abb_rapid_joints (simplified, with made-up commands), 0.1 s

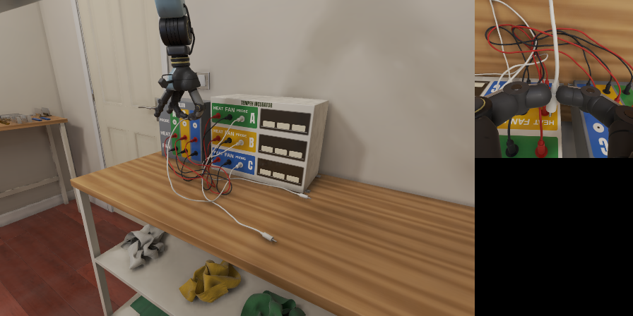R joints -27 50 -3 109 -4 14 -61, 656 256 1071, 13 0 -99, 0 100 0, 4, tips 0 -15 157, 30 126 156, 0 12 159, -30 125 157. Torso joints 835. Camera 39 -326 1222, 81 49 -33, 53 -85 3
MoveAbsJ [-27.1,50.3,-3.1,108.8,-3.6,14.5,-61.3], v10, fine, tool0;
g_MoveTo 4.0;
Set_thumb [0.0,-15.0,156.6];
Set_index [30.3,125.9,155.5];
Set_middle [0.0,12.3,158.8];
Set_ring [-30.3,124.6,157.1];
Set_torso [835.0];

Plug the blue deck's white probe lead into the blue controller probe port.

MoveAbsJ [-29.6,55.3,-2.2,100.5,-4.4,17.1,-60.8], v400, fine, tool0;
g_MoveTo 0.0;
Set_thumb [0.0,0.7,146.9];
Set_index [30.3,126.2,155.3];
Set_middle [0.0,-13.6,141.0];
Set_ring [-30.3,126.3,156.0];
